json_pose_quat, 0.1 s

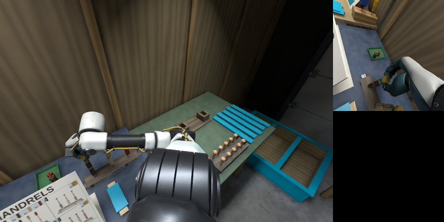R 426 -376 1007, 0 1 -100, 100 -3 0, 16, tips 14 29 124, 24 61 125, 6 61 125, -10 41 57, -22 42 51. Base. Head -79 40. Camera 8 -90 1559, 15 -75 -64, -98 -20 0
{"arm": {"position": [0.426, -0.376, 1.007], "rotation": [0.001, -0.719, -0.695, -0.003], "gripper": 0.016, "thumb": [0.014, 0.029, 0.124], "index": [0.024, 0.061, 0.125], "middle": [0.006, 0.061, 0.125], "ring": [-0.010, 0.041, 0.057], "little": [-0.022, 0.042, 0.051]}, "base": [0.000, 0.000, 0.000], "head": [-1.370, 0.694]}

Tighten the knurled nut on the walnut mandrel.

{"arm": {"position": [0.425, -0.376, 1.007], "rotation": [-0.003, -0.846, -0.534, -0.001], "gripper": 0.002, "thumb": [0.016, 0.042, 0.121], "index": [0.022, 0.053, 0.123], "middle": [0.006, 0.053, 0.122], "ring": [-0.010, 0.043, 0.056], "little": [-0.021, 0.042, 0.051]}, "head": [-1.368, 0.694]}
